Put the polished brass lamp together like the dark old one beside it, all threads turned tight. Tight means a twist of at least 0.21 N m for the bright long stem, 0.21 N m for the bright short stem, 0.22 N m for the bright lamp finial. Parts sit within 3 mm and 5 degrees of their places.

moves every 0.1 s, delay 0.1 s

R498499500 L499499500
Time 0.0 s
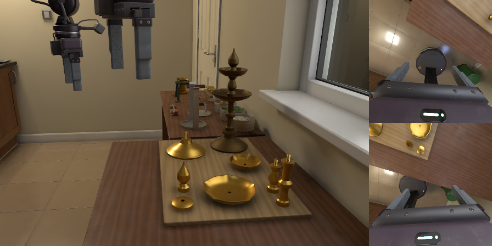C518 R479516370500600500549500413110e420441321 L425538456500600500549500413110e358430481

B503500504
L498500501 B509501516
B518502531
R501500504 B527503546
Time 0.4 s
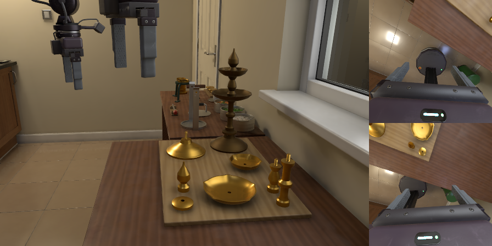C518 R481515375500600501552500414110e423441324 L425538459500600500552500414110e358430481

B534504557
B539505565
B541506569
B541506570
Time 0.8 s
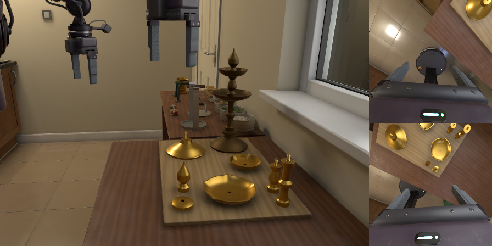C518 R497516410500600500566500425110e447441346 L426538483500600500566500425110e356430491

B539506567
B535505560
B529504551
B522503539
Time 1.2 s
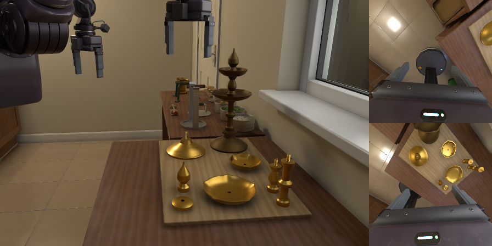C518 R505516450500600500580500440110e469441378 L421538507500600500580500440110e350430501

B513502524
hold
hold
hold
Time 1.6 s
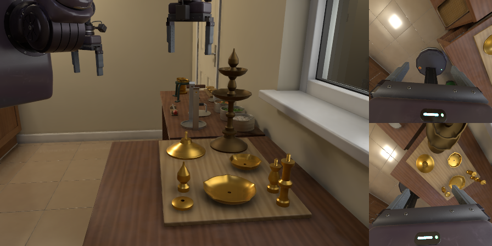C518 R506516462500600500583500445110e475442391 L418538514500600500583500445110e347430505

hold
hold
hold
hold
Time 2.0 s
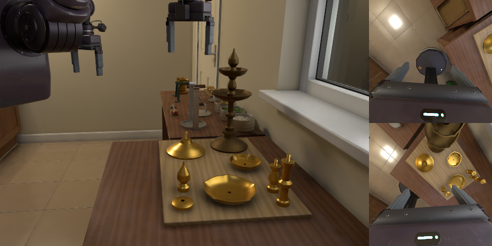C518 R506516461500600500583500444110e475441391 L418538513500600500583500444110e348430505

L498499498
hold
hold
R499498500 L499499500
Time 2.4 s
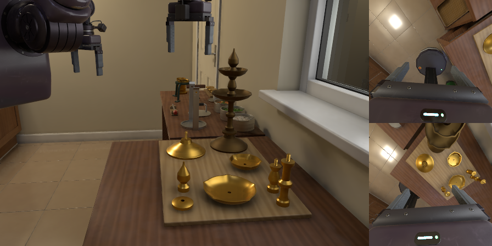C518 R506516461500600500583500444110e475441391 L418538513500600500583500444110e348430505

R499494501e501494503 L499494501e502495501
R498486500e501486502 L498486500e502487501
R498481499e501481502 L498482499e502482501
R498483499e501483502 L498484499e503484501
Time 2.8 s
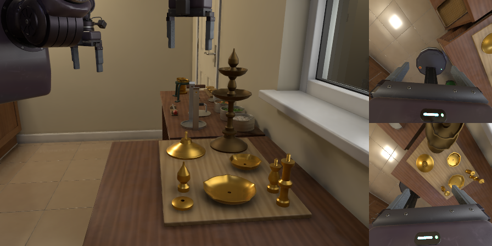C518 R506511461500600500583500444110e475439391 L418534514500600500583500445110e348427505

R498490499e501490502 L498490499e503491501
L499497500
hold
hold
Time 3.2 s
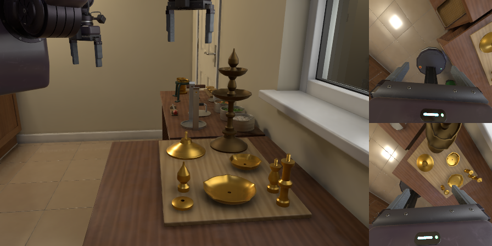C518 R506508461500600500583500444110e475434391 L418531513500600500583500444110e348422505

hold
R498499498500497500460
R498505488500483500460
R497513478500467500460
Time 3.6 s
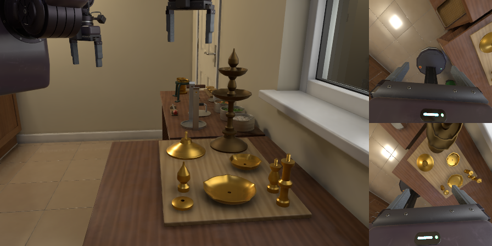C518 R506509460500600500586500449110e475434391 L418531513500600500583500444110e348423505

R497526470500456500462
R497538465500450499500
R497543464500447499500
R496543464500446500500e495513476
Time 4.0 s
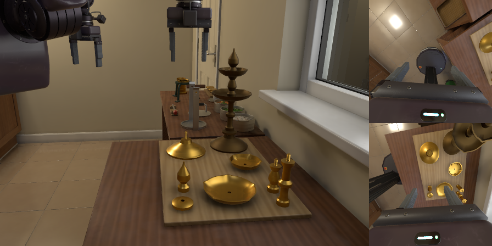C518 R505522447500600500599500515070e475439380 L418531513500600500583500444110e348423505

R496542465500446500500e491508480
R496542465500446499500e490505484
R496542465499446499500e491502489
R497542464499446499500e492499494
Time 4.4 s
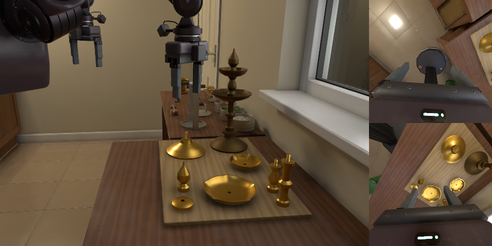C518 R503544430500600500548500588068e470444369 L418531513500600500583500445110e348422505

R497542464500446500500e494498497
R497542464500446500500
R497542464500446499500
R496543464500446499500
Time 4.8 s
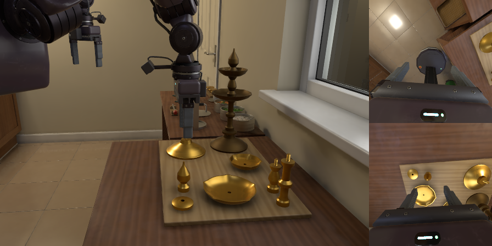C518 R503561416500600500479500598068e469443368 L418531513500600500583500445110e348423505

R497543464500446500500
R497542465500448500500
R497538473500459499500
R497533482500473499500
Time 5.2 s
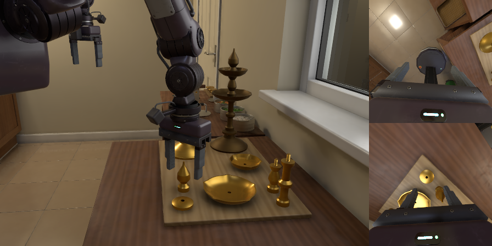C518 R502580401500600500416500554068e474445371 L418531513500600500583500445110e348423505

R498525491500486500500
R499516497
R499507500
hold
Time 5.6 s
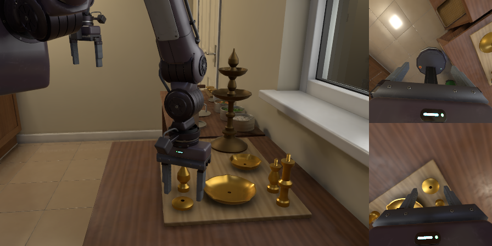C518 R502590398500600501408499538068e481452372 L418531513500600500583500444110e348423505

R498499500
hold
hold
hold
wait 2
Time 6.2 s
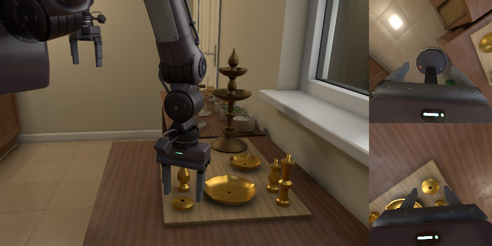C518 R502590398500600500408500538068e481452372 L418531513500600500583500444110e348423505

R498498500
hold
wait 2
R498505498
R498510497
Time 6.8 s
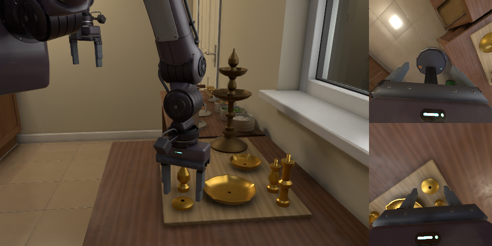C518 R501590398500600500408500538068e481452372 L418531513500600500583500444110e348423505

R498511498
R499509500
R499505500
hold
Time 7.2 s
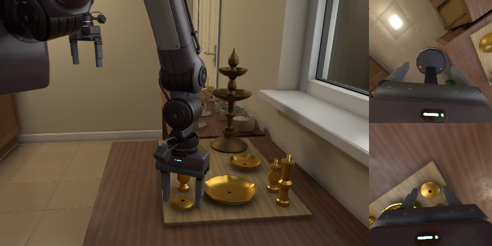C518 R501595397500600500408499538068e484456372 L418531513500600500583500444110e348423505

hold
R498499500500500499460
R499499500500500499460
R499499500500500500460
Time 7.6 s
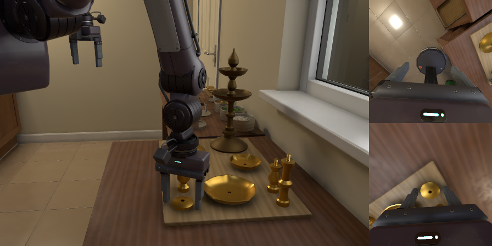C518 R501595398500600500408500538068e484456372 L418531513500600500583500445110e348423505

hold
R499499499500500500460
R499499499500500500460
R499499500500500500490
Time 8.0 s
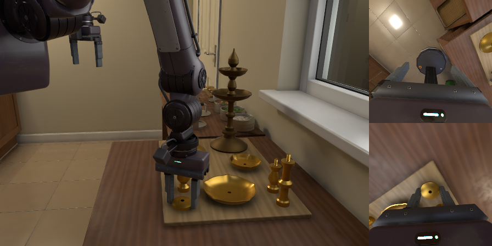C518 R501595398500600500408500538048e484456372 L418531513500600500583500445110e348423505

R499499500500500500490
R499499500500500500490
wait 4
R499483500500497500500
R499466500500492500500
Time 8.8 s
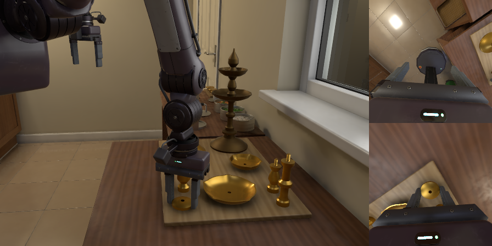C518 R501594398500600500407499538048e484456372 L418531513500600500583500445110e348423505

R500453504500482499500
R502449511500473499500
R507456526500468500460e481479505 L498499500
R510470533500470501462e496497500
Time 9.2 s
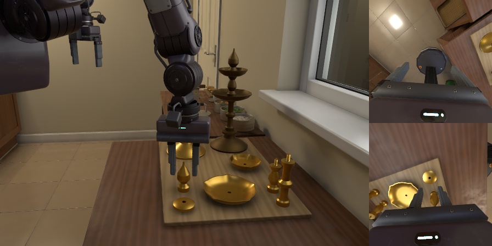C518 R502574401501600500400501508038e473441375 L418531513500600500583500445110e348422505

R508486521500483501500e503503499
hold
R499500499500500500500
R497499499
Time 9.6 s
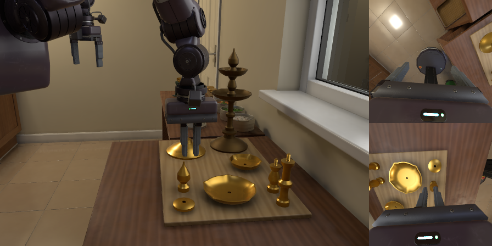C518 R506569409500600500401500486001e471440374 L419531513500600500583500444110e348422505

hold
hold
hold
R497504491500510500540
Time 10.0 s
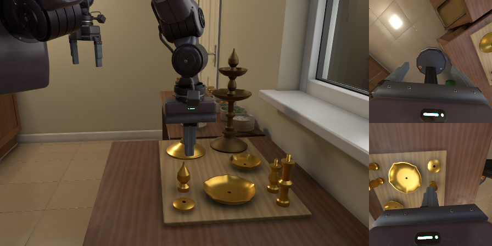C518 R505569409500600500401500486000e471440374 L418531514500600500583500445110e348422505

R494511482500521500540
R492524476500529500540
R492534474500532500540
R494535480500524500540
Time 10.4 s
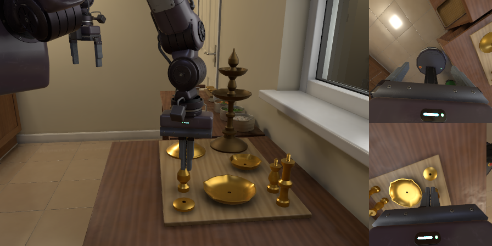C518 R502579399499600500403499526016e474445371 L418531513500600500583500444110e348422505

R497530488500514499540
R498522494500506499537
R498515498
R498507500
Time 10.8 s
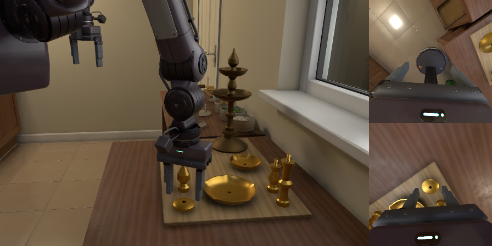C518 R502590396500600500408500538068e480453370 L419531514500600500583500445110e348422505

hold
hold
R499504500
R499510500
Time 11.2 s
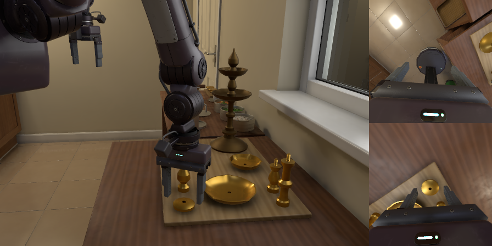C518 R502591396500600500407500538068e480453370 L418531513500600500583500445110e348422505

R499511500
R500509500
R499505500
hold
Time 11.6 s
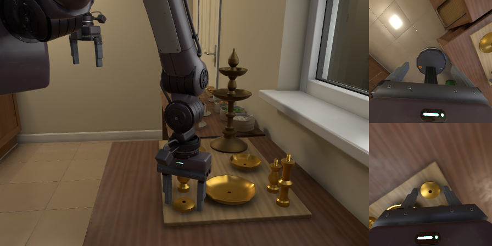C518 R502596397500600500407500538068e483457370 L419531513500600500583500444110e348422505

hold
R498499499500500500460
R499499499500500500460
R499499500500500500460
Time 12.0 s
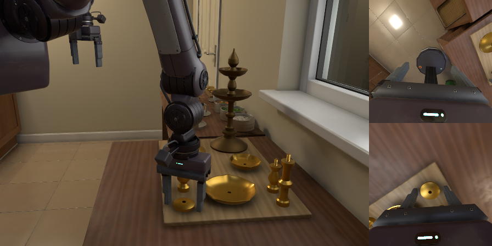C518 R502596396500600500407500538064e483457370 L418531513500600500583500445110e348422505

R499499500500500500460
R499499500500500500460
R499499500500500500490
R499499500500500500490
R498499500500500500490
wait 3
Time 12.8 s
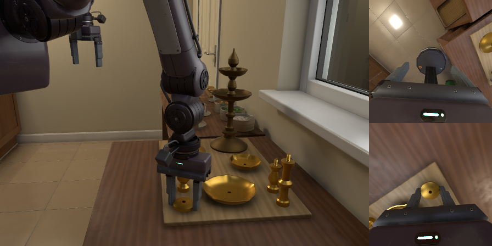C518 R502596397500600500407500538048e483458370 L418531513500600500583500445110e348422505

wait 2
R499481499500496500500
R499462501500489500500
R499447508500478499500
R499444519500468499500
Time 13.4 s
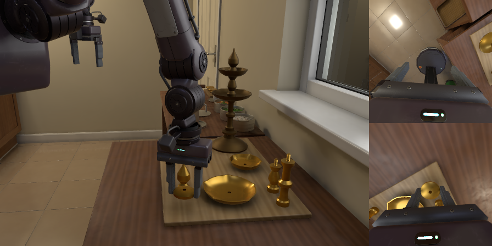C518 R502585397500600500404500526048e479451370 L419531513500600500583500444110e348422505

R500456536500464500500
R501474553500463501500e508501507
R502489561499465501500e526516508
R502497563500469500500e536522516
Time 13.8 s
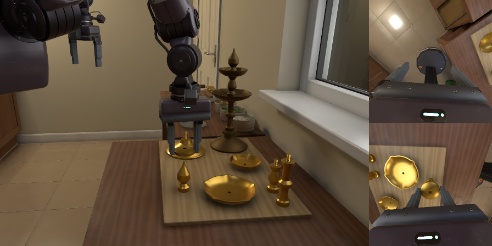C518 R503569419500600499406500466048e476443376 L418531514500600500583500445110e348423505

R501499563501470500500e538523524
R501498563501471499500e535522531
R500497562501472499500e530516541
R500497562501472500500e523507551
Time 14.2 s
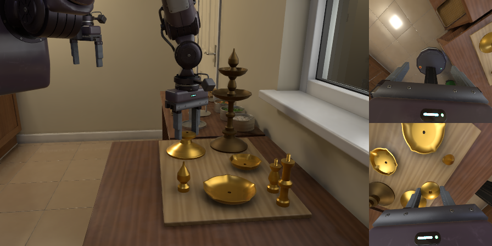C518 R504569442500600499426499433048e488450384 L419531513500600500583500444110e348422505

R501497564501470500500e516502558
R501499564501470500500e508499561
R499504553501476500500e504502553
R498511536501484500500e506511536
